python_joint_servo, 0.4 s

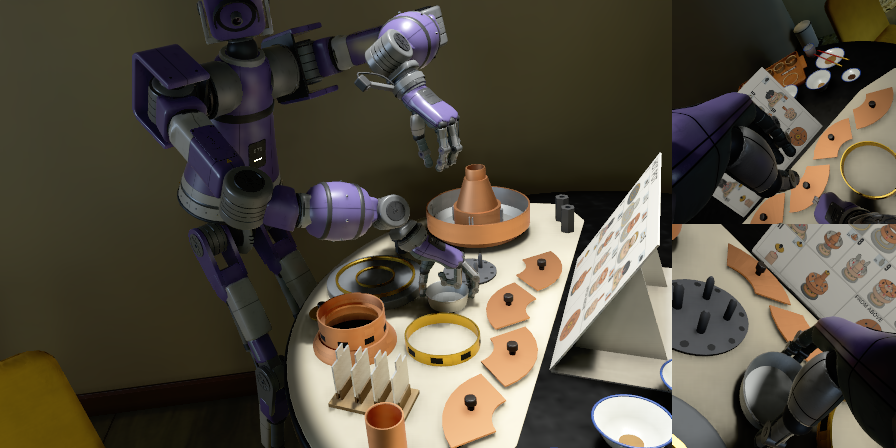R joints 80 12 -91 72 38 -43 42, 538 77 33, 0 0 -100, 82 58 0, 86, tips 15 -4 124, 24 97 125, 6 97 125, -10 40 66. L joints 122 29 -95 100 64 -77 75, 561 42 338, 0 0 -100, -100 0 0, 15, tips 15 -32 124, 24 -62 125, 6 -62 125, -10 -40 66. Torso joints 472. Base. Camera 1248 -812 712, -70 60 -40, 69 71 -14
right.servo_j([1.396, 0.210, -1.589, 1.251, 0.660, -0.756, 0.737])
right.gripper.move(0.086)
right.move_thumb(0.015, -0.004, 0.124)
right.move_index(0.024, 0.097, 0.125)
right.move_middle(0.006, 0.097, 0.125)
right.move_ring(-0.010, 0.040, 0.066)
left.servo_j([2.133, 0.507, -1.658, 1.745, 1.122, -1.351, 1.305])
left.gripper.move(0.015)
left.move_thumb(0.015, -0.032, 0.124)
left.move_index(0.024, -0.062, 0.125)
left.move_middle(0.006, -0.062, 0.125)
left.move_ring(-0.010, -0.040, 0.066)
torso.move(0.472)
base.move(0.000, 0.000, 0.000)

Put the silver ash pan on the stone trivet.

right.servo_j([1.410, 0.232, -1.578, 1.310, 0.659, -0.796, 0.751])
right.gripper.move(0.069)
right.move_thumb(0.016, 0.019, 0.125)
right.move_index(0.023, 0.082, 0.126)
right.move_middle(0.006, 0.087, 0.125)
right.move_ring(-0.010, 0.040, 0.061)
left.servo_j([2.133, 0.507, -1.657, 1.746, 1.122, -1.352, 1.306])
left.move_middle(0.007, -0.062, 0.125)
left.move_ring(-0.011, -0.040, 0.066)
